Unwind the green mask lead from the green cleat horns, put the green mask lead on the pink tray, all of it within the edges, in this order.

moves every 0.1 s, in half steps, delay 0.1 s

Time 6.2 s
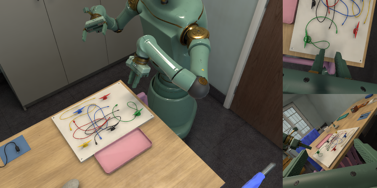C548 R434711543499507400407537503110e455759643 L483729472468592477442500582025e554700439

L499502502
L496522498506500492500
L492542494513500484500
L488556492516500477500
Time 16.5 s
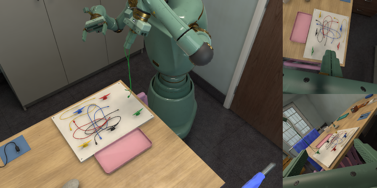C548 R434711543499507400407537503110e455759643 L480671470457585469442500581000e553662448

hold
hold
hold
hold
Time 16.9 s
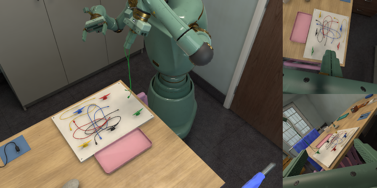C548 R434711543499507400407537503110e455759643 L480671470457585469442500581000e553662448

L494500472499498502500
L486500444496496503500
L482502417495494506500
L478500403494494508500
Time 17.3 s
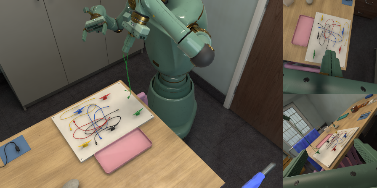C548 R434711543499507400407537503110e455759643 L477672459456583467440500580000e555665446

L476500398494494508500
L475500395494492508500
L477502396494492508500
L477500396492494507500
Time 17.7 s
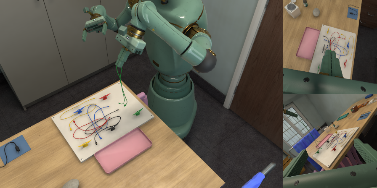C548 R434711543499507400407537503110e455759643 L472672437454580461436500577000e556669444

L477500396492494507500
L476500398491492509500
L478500403494492508500
L480498411494494508500
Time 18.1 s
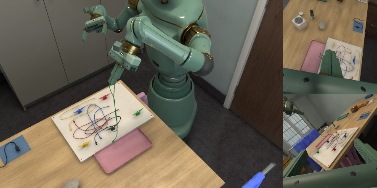C548 R434711543499507400407537503110e455759643 L466672415452576456432500574000e553672443

L482500421494494508500
L482500430495494506500
L484500440495496504500
L487498451495496504500
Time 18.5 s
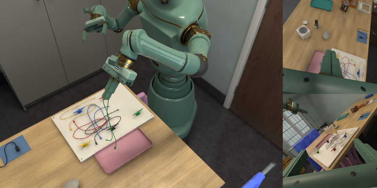C548 R434711543499507400407537503110e455759643 L463673399451572452430500571000e548674444

L491498461495498504500
L494498472496498503500
L497498485
hold
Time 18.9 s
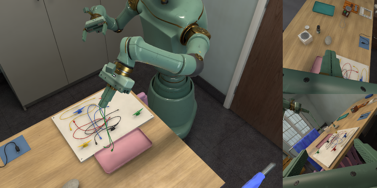C548 R434711543499507400407537503110e455759643 L461673393451571450429500570000e545674445

L500496500499500502500
L502498501
hold
hold
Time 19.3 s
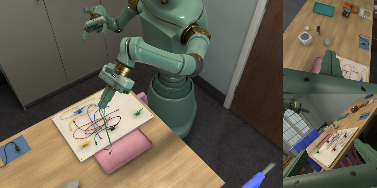C548 R434711543499507400407537503110e455759643 L461673393450570449429500570000e545674445

hold
hold
L501498503
hold
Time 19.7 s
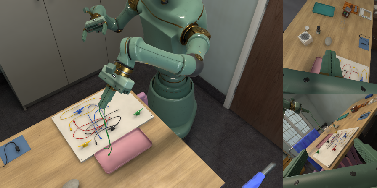C548 R434711543499507400407537503110e455759643 L461673393450570449429500570000e545674445

hold
L502498501
hold
hold
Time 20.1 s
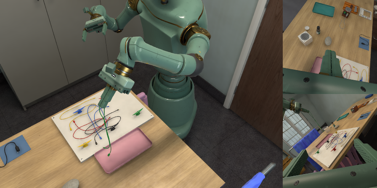C548 R434711543499507400407537503110e455759643 L461672393450570449429500570000e545674445

L502526501
L504556505501500498500
L513574514505500494500
L526574524509500491500
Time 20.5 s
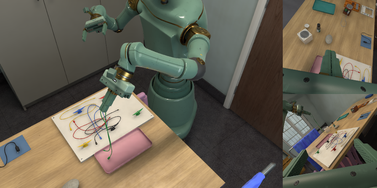C548 R434711543499507400407537503110e455759643 L462683394451572450429500570000e549679442

L535570536510500489500
L542568542513500488500
L544566545513500488500
L544566545513500488500
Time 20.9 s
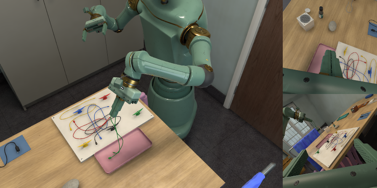C548 R434711543499507400407537503110e455759643 L470698402457579456429500570000e559686440

L544566545514500487500
L546566542514500487500
L547568531513500488500
L547572517511498492500
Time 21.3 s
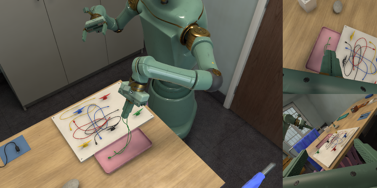C548 R434711543499507400407537503110e455759643 L480713410465586463428500570000e568691439

L541574499507496495500
L532574481505496496500
L516574468503496495500
L499574462
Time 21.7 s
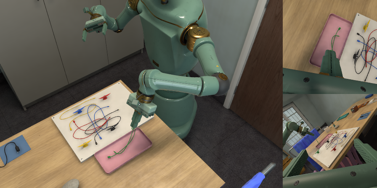C548 R434710543499507400407537503110e455759643 L487729407469589466426500568000e574697439

L484574465
L473572468
L467572472499500502500
L466572474
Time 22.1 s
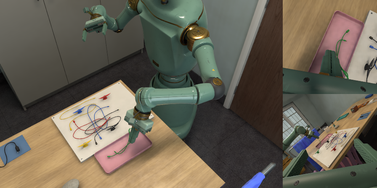C548 R434711543499507400407537503110e455759643 L481746400469589466426500568000e569703439

L469564477
L473550482
L485528490
hold
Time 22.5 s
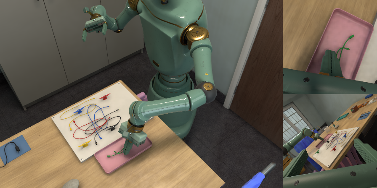C548 R434711543499507400407537503110e455759643 L476757396469589466426500568000e563708439

L500498500
hold
L500498500499500502500
hold
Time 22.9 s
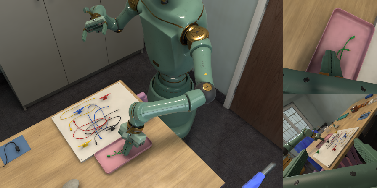C548 R434711543499507400407537503110e455759643 L476757396468588466426500568000e563708439

hold
hold
hold
hold
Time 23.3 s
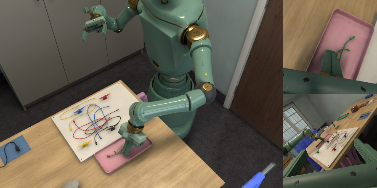C548 R434711543499507400407537503110e455759643 L476757396468588465426500568000e563708439

L486500488496502503500
L470502476495502504500
L463504472495500504500
L466502474493500505500
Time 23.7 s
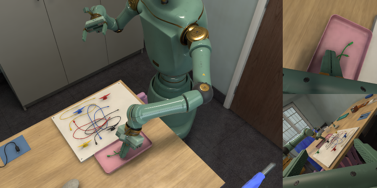C548 R434711543499507400407537503110e455759643 L471757392466587464427500568000e558709440

L481498484
hold
hold
hold
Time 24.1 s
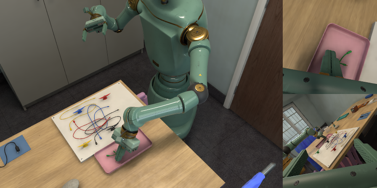C548 R434711543499507400407537503110e455759643 L468757390465585462427500568000e555710440

L487500486498500504500
L472502475495500504500
L468502470495500506500
L471500474493500505500
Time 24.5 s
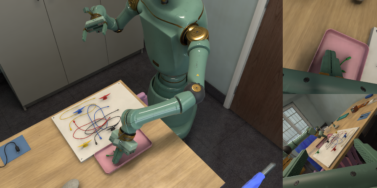C548 R434711543499507400407537503110e455759643 L464757386462583460427500569000e550711441

L481502484
hold
hold
hold
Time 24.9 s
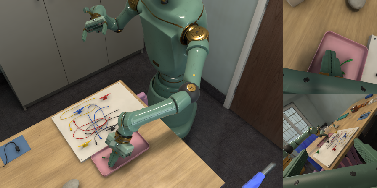C548 R434711543499507400407537503110e455759643 L461757383461582458427500568000e547711442

hold
L501498498500500500517
L501496498
L500494500
L501490503
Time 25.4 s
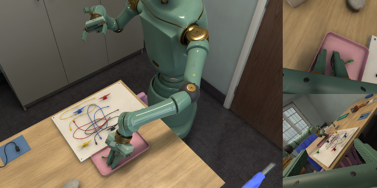C548 R434711543499507400407537503110e455759643 L461757383461582458427500568017e547711442

L503466504499500502500
L507438508
L524420519500500500500
L541412534504500497500
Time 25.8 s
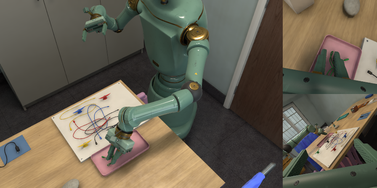C548 R434711543499507400407537503110e455759643 L463746385460582458427500568017e551706440

L555414542505500494500
L560420546507498495500
L558426545507498495500
L552438538507500495500
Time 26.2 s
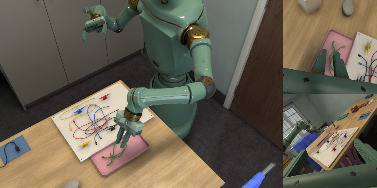C548 R434711543499507400407537503110e455759643 L475728394464584460426500567017e563698439

L533464524505500496500
hold
hold
hold
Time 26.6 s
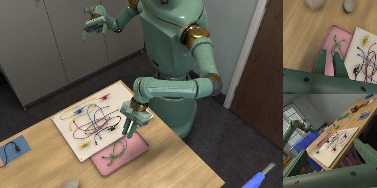C548 R434711543499507400407537503110e455759643 L479724397465586462426500567017e567695439

L495520504508500493505
L492544507517502484500
L487558507522502480500
L487562507523502481500
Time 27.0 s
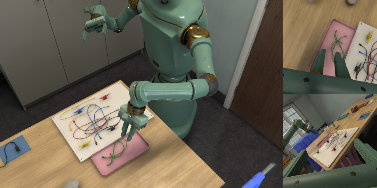C548 R434711543499507400407537503110e455759643 L478732398474592471427500568022e560696439

L489562508523502481500
L491562509523502478500
L488562510523500478500
L488560510522500480500
